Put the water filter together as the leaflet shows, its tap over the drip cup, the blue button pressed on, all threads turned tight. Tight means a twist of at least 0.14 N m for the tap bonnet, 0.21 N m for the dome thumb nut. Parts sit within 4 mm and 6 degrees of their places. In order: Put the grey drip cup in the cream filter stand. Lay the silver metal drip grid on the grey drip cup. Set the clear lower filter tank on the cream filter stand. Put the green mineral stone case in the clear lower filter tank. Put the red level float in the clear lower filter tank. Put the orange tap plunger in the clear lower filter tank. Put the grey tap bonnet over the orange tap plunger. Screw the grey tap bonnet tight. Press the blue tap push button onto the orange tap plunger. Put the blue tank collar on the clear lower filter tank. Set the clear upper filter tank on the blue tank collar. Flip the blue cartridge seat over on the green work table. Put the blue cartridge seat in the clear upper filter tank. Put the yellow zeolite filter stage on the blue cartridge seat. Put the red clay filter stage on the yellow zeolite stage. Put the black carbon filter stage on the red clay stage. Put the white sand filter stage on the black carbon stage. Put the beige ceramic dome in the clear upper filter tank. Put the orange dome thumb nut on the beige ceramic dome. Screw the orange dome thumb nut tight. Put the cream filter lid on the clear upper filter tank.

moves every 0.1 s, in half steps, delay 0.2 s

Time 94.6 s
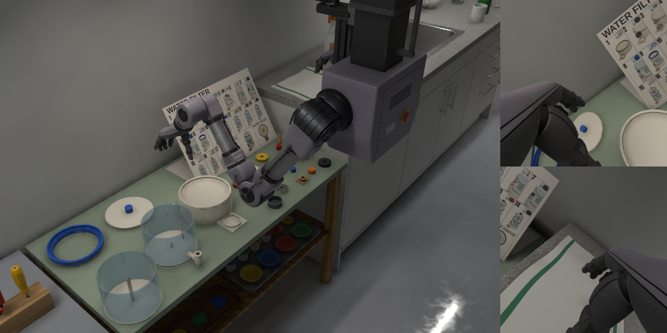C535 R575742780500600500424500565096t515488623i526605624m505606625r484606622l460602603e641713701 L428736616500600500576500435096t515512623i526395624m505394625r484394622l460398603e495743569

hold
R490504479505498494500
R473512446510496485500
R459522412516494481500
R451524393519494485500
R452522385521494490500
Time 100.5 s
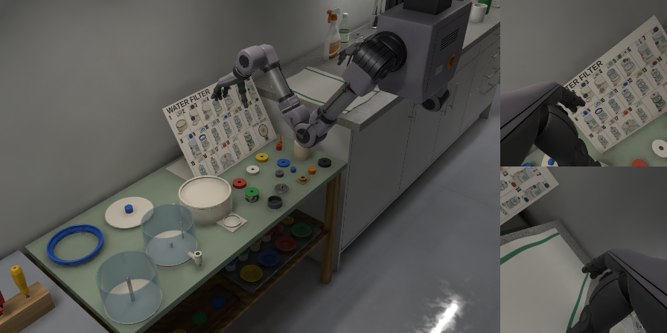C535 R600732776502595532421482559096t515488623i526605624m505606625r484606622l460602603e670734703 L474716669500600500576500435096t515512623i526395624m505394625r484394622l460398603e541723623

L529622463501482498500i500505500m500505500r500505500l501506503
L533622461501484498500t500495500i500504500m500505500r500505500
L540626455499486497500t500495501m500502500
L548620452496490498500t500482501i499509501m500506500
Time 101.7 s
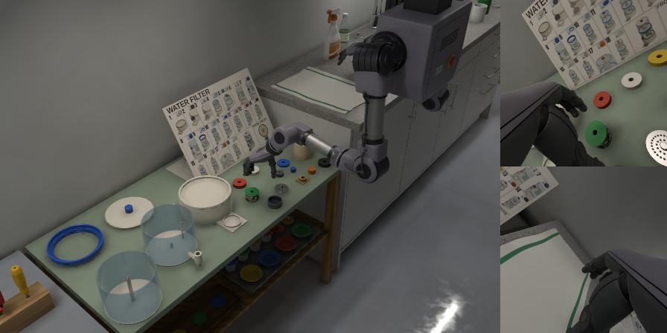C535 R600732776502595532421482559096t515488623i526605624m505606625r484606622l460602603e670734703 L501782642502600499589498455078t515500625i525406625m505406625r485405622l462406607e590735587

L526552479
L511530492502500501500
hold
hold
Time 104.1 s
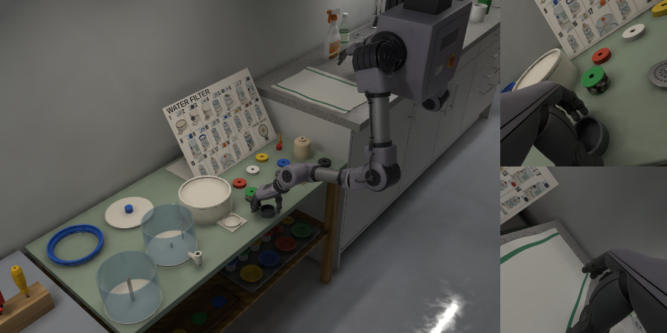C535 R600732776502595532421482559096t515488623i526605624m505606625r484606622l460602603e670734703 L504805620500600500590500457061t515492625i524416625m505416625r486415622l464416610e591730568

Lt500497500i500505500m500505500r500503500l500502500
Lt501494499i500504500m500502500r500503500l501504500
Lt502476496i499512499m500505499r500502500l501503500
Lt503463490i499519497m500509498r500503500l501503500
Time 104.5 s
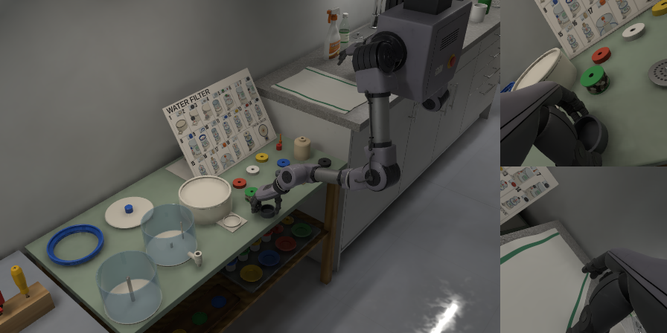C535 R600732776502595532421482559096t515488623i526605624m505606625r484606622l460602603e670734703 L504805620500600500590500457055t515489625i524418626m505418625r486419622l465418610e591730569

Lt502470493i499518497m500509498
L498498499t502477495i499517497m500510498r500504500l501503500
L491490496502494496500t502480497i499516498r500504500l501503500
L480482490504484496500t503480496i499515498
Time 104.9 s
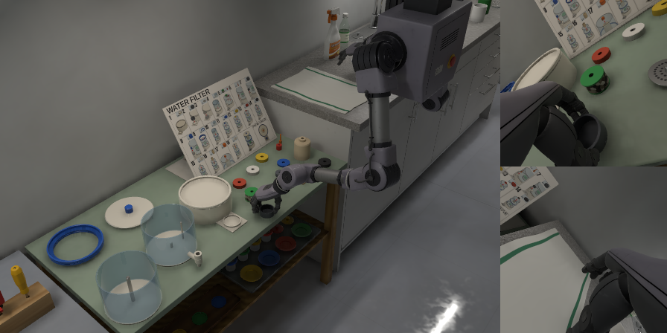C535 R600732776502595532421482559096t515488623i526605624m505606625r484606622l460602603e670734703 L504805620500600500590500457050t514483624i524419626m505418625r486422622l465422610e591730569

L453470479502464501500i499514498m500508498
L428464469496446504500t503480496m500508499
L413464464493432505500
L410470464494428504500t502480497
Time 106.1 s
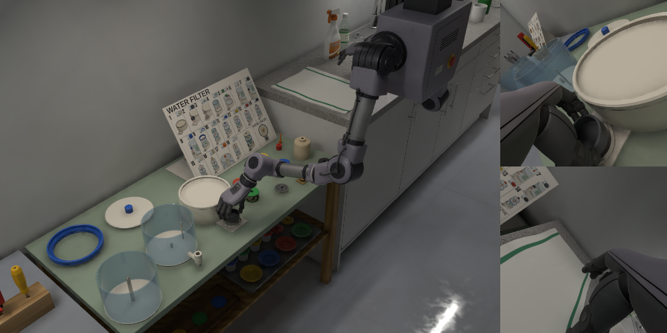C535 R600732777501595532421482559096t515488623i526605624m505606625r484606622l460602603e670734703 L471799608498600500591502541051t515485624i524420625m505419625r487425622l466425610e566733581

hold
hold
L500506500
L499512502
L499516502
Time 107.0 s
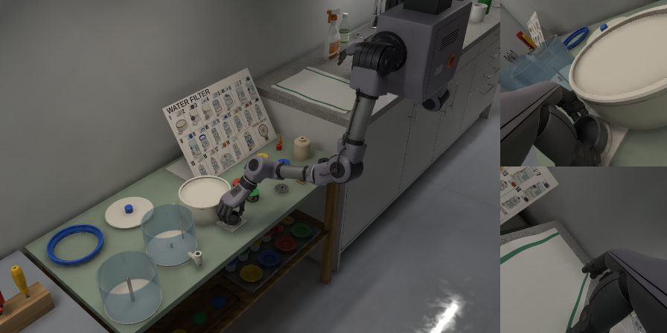C535 R600732776502595532421482559096t515488623i526605624m505606625r484606622l460602603e670734703 L471802608498600500591501541051t515485624i524420625m505419625r487425622l466425610e566733583

hold
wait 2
Lt502485498i499509499m500505499
L501498498t501495500i500503500m500502500
Lt500501500i500499500m500499500
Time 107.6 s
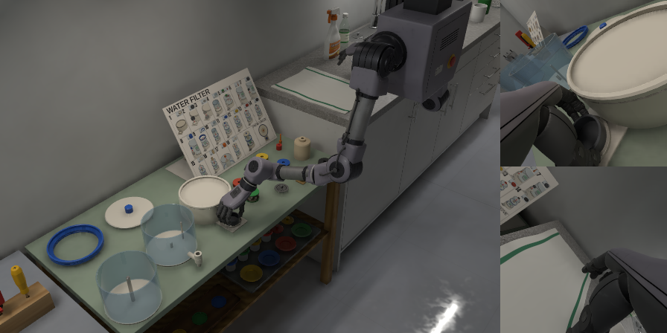C535 R600732776501595532421482559096t515488623i526605624m505606625r484606622l460602603e670734703 L471804608498600500591502541051t515485624i524420625m505419625r487425622l466425610e565733584

L500498500r500499500l500499500
L499496502i500499500m500499500r500498500l500498500
L499490502t500501500i500499500m500499500
L500482500t500503500i500497500m500497500r500496500l499496500
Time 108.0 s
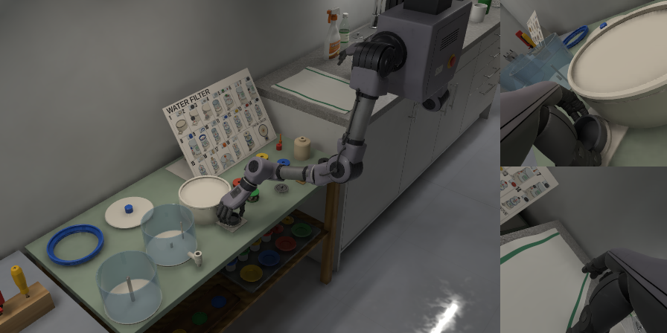C535 R600732776502595532421482559096t515488623i526605624m505606625r484606622l460602603e670734703 L471803608498600500591501541055t515487624i524418625m505417625r487425622l466424610e565733583

L501476498t500508500i501494500m500493500r499492500l498492500
L501482498t500507500m500494500r499489500l498491500
L500492500t500504500i500498500m500498500
Lm500501500l499497500
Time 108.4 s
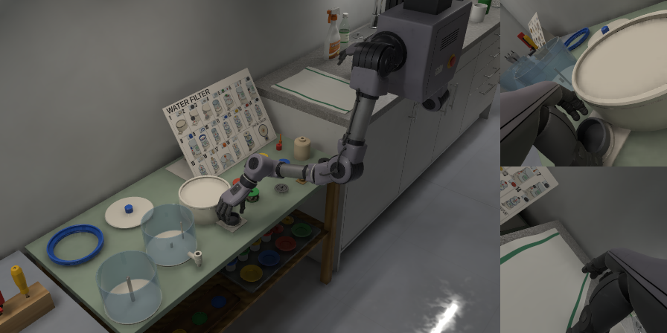C535 R600732776501595532421482559096t515488623i526605624m505606625r484606622l460602603e670734703 L471799608498600500591502541064t515492625i524413625m505413625r486419622l464417610e566733582

Lr500499500
L504498502498502499500t500498500i500502500m500501500r500502500l500502500
L523486503497512496500t500494500i500505500m500505500r500505500l501506500
L547474505497528492500t500491500i499508500m500508500r501509500l502508500
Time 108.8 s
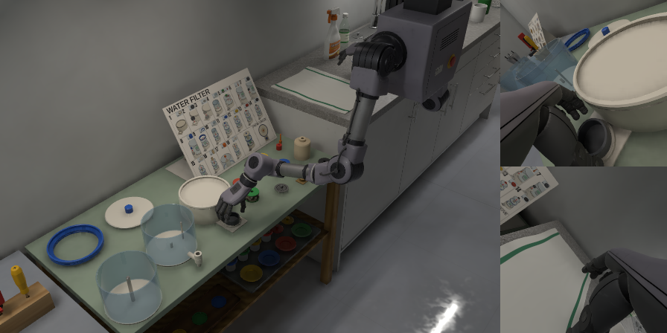C535 R600732776502595532421482559096t515488623i526605624m505606625r484606622l460602603e670734703 L471799608498600500591502541067t515494624i524413625m505412625r486412622l463412609e566733581

L570472517496546489500t500489500i499510500m500510500r501510500l502509500
L581476534496558489500t500489500i499511500m500511500r501511500l502509500
L583484557501566494500t500490500i499511500m500511500r501510500l502510500
L575492573505568498500t500492500i500505500m500505500r500505500l501503500
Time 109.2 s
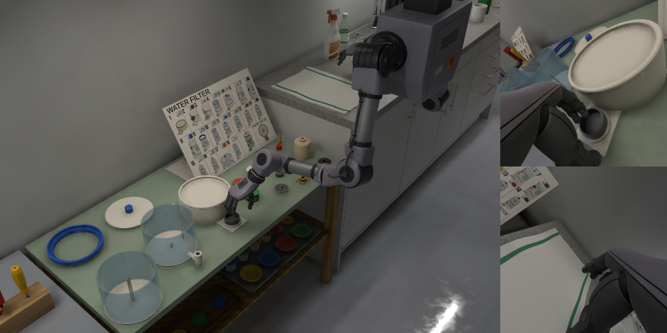C535 R600732776501595531421482559096t515488623i526605624m505606625r484606622l460602603e670734703 L482794610503600497598497519048t515484625i523422625m505421626r486422622l466423610e572732575

L565498584506568501500t500497500i500504500m500505500r500504500l501503500
L562502591508566502500m500502500
L565506599509566500500t501493498i500506499m500504499
L566510600508568497500t501498500i500501500m500501500
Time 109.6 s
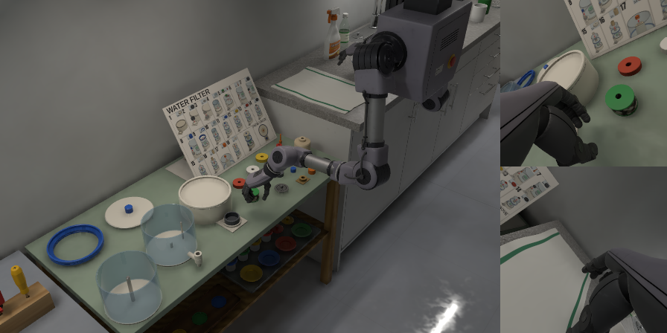C535 R600732776502595532421482559096t515488623i526605624m505606625r484606622l460602603e670734703 L497793625503600497596497471031t515476625i523430625m505430626r487430622l467429610e585732574

L563510594504568496500
L559510588504566497500
L551512577502560501500t500501500
L542516563503552504500
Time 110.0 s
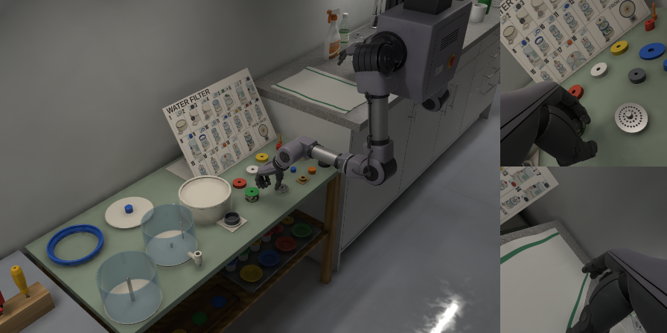C535 R600732776502595532421482559096t515488623i526605624m505606625r484606622l460602603e670734703 L510794645503600499572497430027t515474624i522432625m505432626r487431622l467430610e592734583

L529516546503540504500
L519516529501526503500
L510510516502514501500
hold
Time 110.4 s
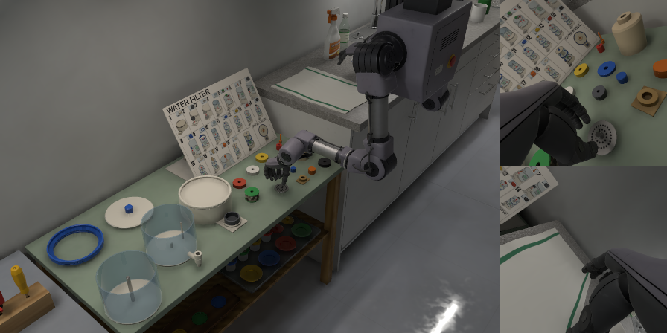C535 R600732776502595532421482559096t515488623i526605624m505606625r484606622l460602603e670734703 L518797656500600500545499410027t515474624i522432625m505432626r487431622l467430610e594735592

hold
hold
hold
hold
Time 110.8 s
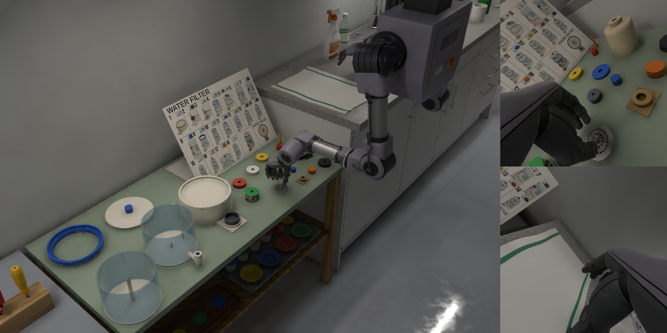C535 R600732776502595532421482559096t515488623i526605624m505606625r484606622l460602603e670734703 L519798658500600500541500409028t515474624i522432625m505432626r487431622l467430610e594736593

L500516500t500497500i500504500m500504500r500504500l501504500
L500532500t500495500i500505500m500506500r500505500l501506500
L500536500i499505500r500505500
L501528498t500496500i499505500m500506500r500505500l501506499
L501516498t499496500i499505500m500506500r500505500l501507499
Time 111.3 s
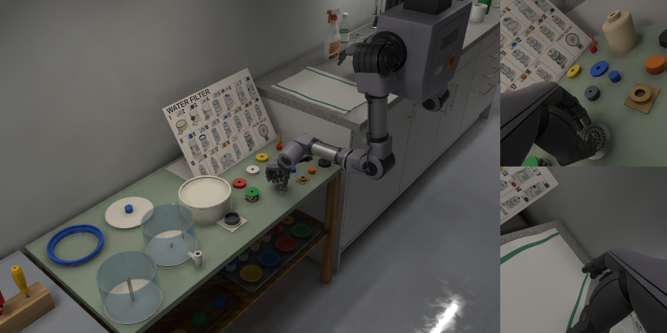C535 R600732776502595532421482559096t515488623i526605624m505606625r484606622l460602603e670734703 L519802658500600500541500409020t515471624i522436625m505436626r488435622l468435610e594736594

Li499506500m500506500r500506500l501506500
Lt500496500i499506500m500506500r500506500l501504500
Lt500496500i499506500m500506500r501506500l501504500
Lt500496500i499506499m500506499r501506500l501505500
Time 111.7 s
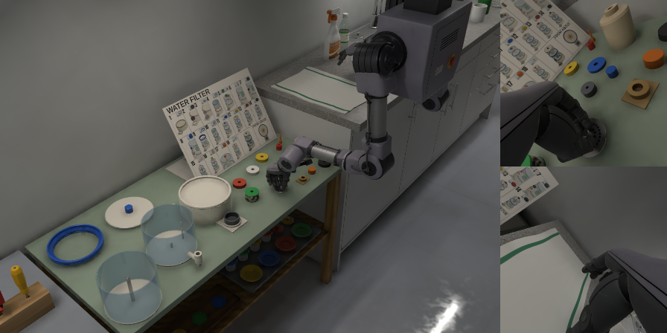C535 R600732776502595532421482559096t515488623i526605624m505606625r484606622l460602603e670734703 L519805658500600500541500409009t515467624i521442626m505443626r488442622l470442609e593736594

Lt500497499i500502499m500501499r501506500l501506500
Lt501492497i500503498m500501498
Lt502487496i500505498m500502498
hold
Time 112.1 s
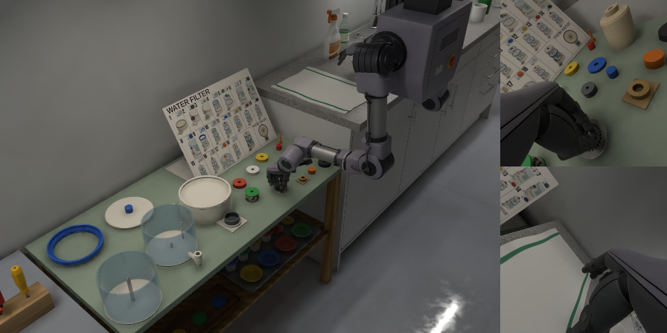C535 R600732776502595532421482559096t515488623i526605624m505606625r484606622l460602603e670734703 L519805658500600500541500409006t515466625i521445626m505446626r489449622l471448609e593736594

Lt501491497m500504498r500501500l500501500
Lt501494498
Lm500504499
L498498499m500503499
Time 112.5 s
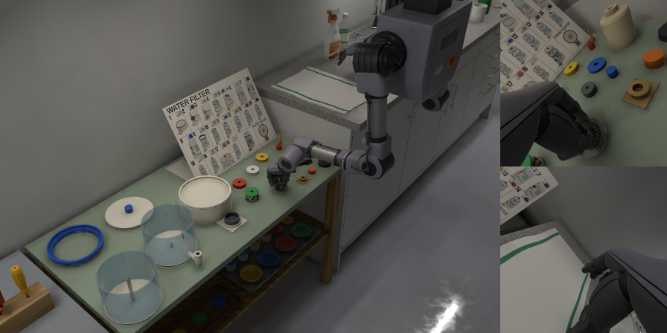C535 R600732776502595532421482559096t515488623i526605624m505606625r484606622l460602603e670734703 L519805658500600500541500409004t515464624i521445626m505445625r489451622l471449609e593736594

L496488494498494499500i500505498
L491478482498486499500
L481472457496468498500
L470470429496450496500
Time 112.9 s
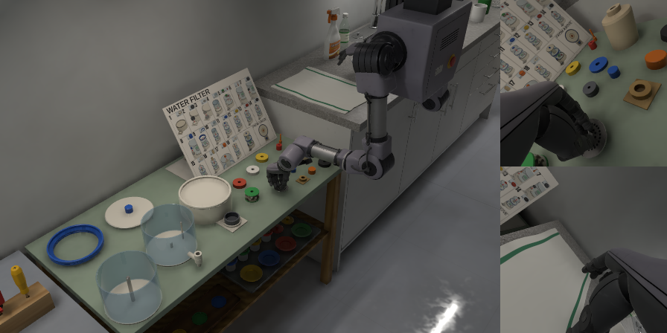C535 R600732776501595532421482559096t515488623i526605624m505606625r484606622l460602603e670734703 L518803657501600500544500410005t515465624i521445625m505445626r489451622l471450609e593736594

L459470412497438496500
L452470409499434497500t501491497
L443472407498434499500t501490497i500506498m500503498
L433472406498432499500t501489497m500504498
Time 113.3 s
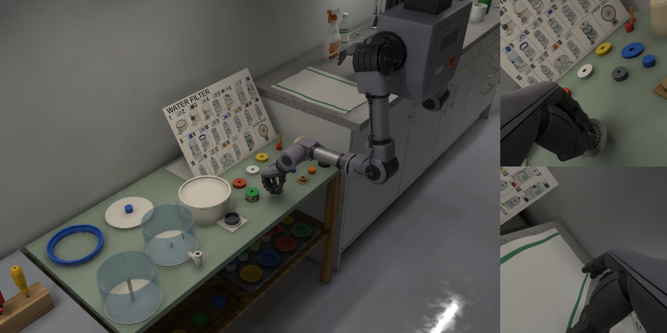C535 R600732776501595532421482559096t515488623i526605624m505606625r484606622l460602603e670734703 L512798642504600498572496431005t515465624i521445625m505445626r489451622l471450609e594734585

L422474410497434501500
L412476416496436500500
L403486425495436502500i499507498
L399498434496436503500
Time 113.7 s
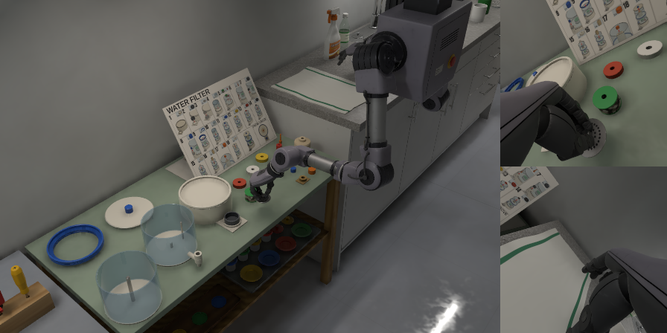C535 R600732776501595532421482559096t515488623i526605624m505606625r484606622l460602603e671734703 L498792624505600500596495471004t515464624i521445626m505445626r489451622l471450609e587731572

L408510447497440505500
L419518457499444506500
L442522473500458504500
L460522482500470504500
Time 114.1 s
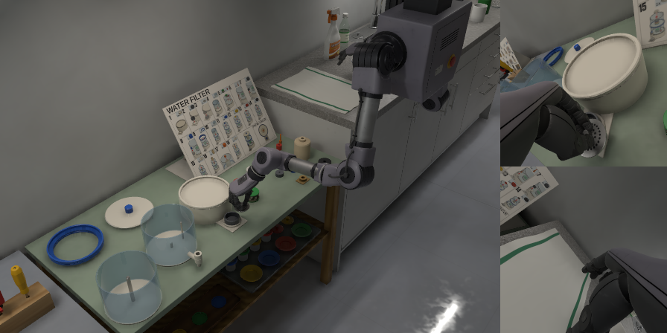C535 R600732776501595532421482559096t515488623i526605624m505606625r484606622l460602603e670734703 L478792611503600500599497515004t515464624i521445626m505445626r489451622l471450609e572730571

L479514489499484502500
Lt501492497i500506497
Lt501493498i500505498m500503499
L500500500499500502500
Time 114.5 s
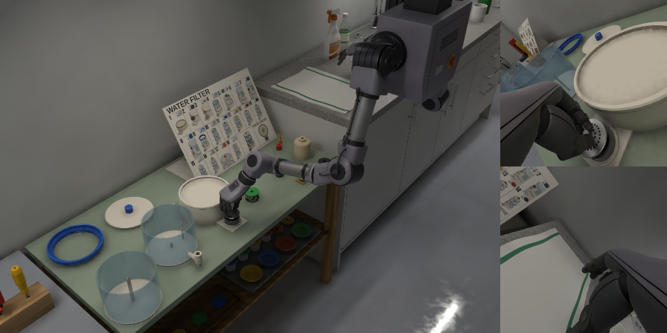C535 R600732776502595532421482559096t515488623i526605624m505606625r484606622l460602603e670734703 L471795608501600501595499533004t515464624i521445626m505445626r489451622l471450609e565731577

hold
hold
L501508503
L500516504502500501500
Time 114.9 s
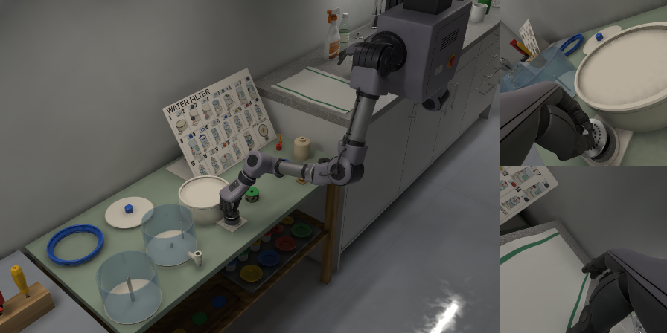C535 R600732776502595532421482559096t515488623i526605624m505606625r484606622l460602603e670734703 L471795608500600501595499533004t514464624i521445626m505445626r489451622l471450609e565731577

L500520504
L499518502
hold
L500504500
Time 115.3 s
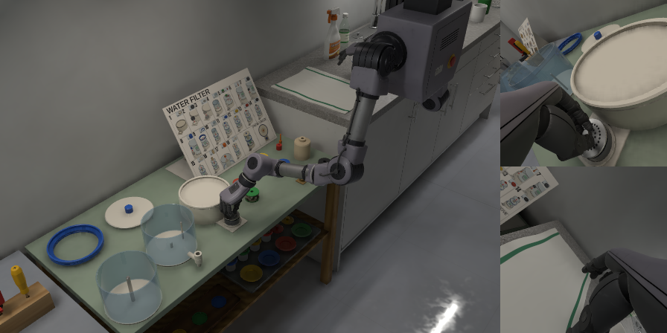C535 R600732776502595532421482559096t515488623i526605624m505606625r484606622l460602603e670734703 L471798608500600502594499533004t514464624i521445626m505445626r489451622l471450609e565732578

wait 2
Lt501494499i500504499m500502499
L501500498t500498500i500501500m500501500
Lt500501500i500499500m500499500
L500498500r500499500l500499500
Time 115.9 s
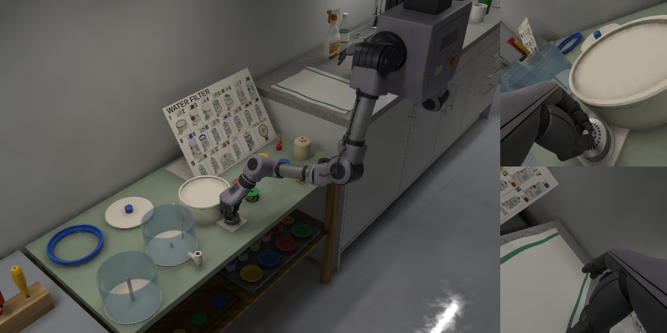C535 R600732776501595532421482559096t515488623i526605624m505606625r484606622l460602603e670734703 L470799609500600502595500533005t514465624i521445626m505445626r489451622l471450609e565732579

L500496500i500499500m500499500r500498500l500498500
L499490502t500501500i500499500m500499500
L500484500t500503500i500497500m500497500r500496500l499496500
L500480500t500506499i501492499m500491499r499492500l499495500
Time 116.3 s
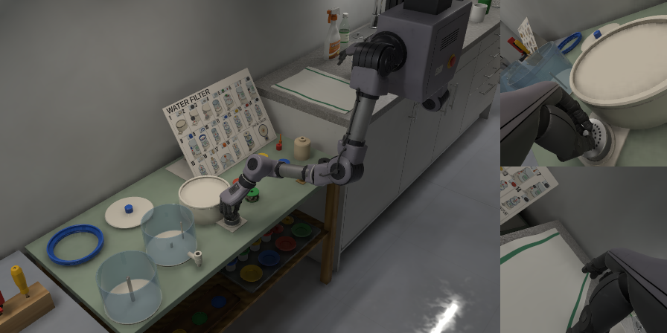C535 R600732776502595532421482559096t515488623i526605624m505606625r484606622l460602603e670734703 L471799608500600502594499533008t514466624i521444626m505444626r489450622l471449609e565732579

L500486500t501505500m500493500r499491499l498491500
Lt501502500i500495500m500495500r499491500
Lt501499500m500499500r499493500l498493500
L500500500l499495500
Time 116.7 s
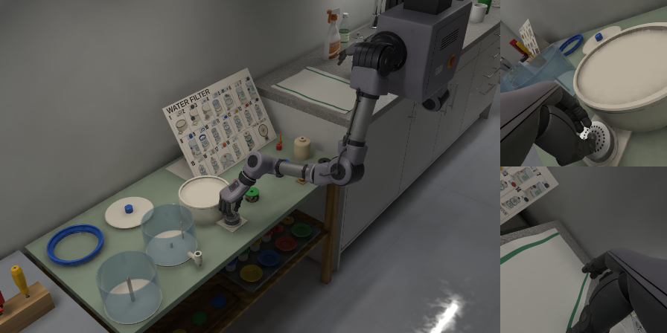C535 R600732776502595532421482559096t515488623i526605624m505606625r484606622l460602603e670734703 L471796608500600502595500533019t514471624i522437625m505437625r488443622l470443609e565731577

Lt500499500
hold
L496486487499502502500t500504500i500497500m500496500r500496500l499496500
L485464463499508506500t500506500i501494500m500494500r499493500l499493500
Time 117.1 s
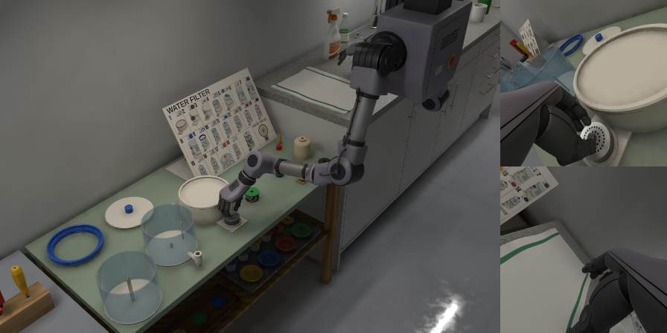C535 R600732776502595532421482559096t515488623i526605624m505606625r484606622l460602603e670734703 L471795608500600502595500533020t515470624i522436626m505436625r488436622l468436609e565731577

L468440444498516513500t500506500
L447424431495524515500m500497500
L432416430491526518500l500499500
L422418432488526516500
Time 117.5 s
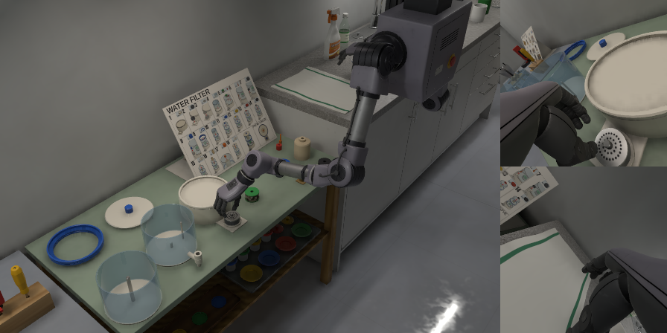C535 R600732776501595532421482559096t515488623i526605624m505606625r484606622l460602603e670734703 L467789602496600501596504527030t515475624i522431626m505431625r487430622l467430609e564728568

L421436434488524514500
L421456434495524511500
L433482442499520506500
L452502458503514504500
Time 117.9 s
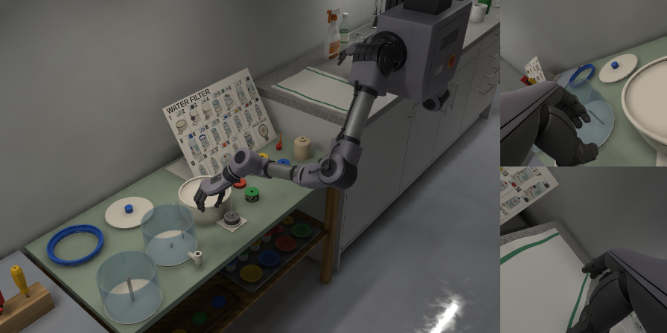C535 R600732776501595532421482559096t515488623i526605624m505606625r484606622l460602603e671734703 L452773588484599496598516509032t515477624i523430626m505430625r487429622l467429609e553713551

L473512478503508504500
L489508490
hold
hold
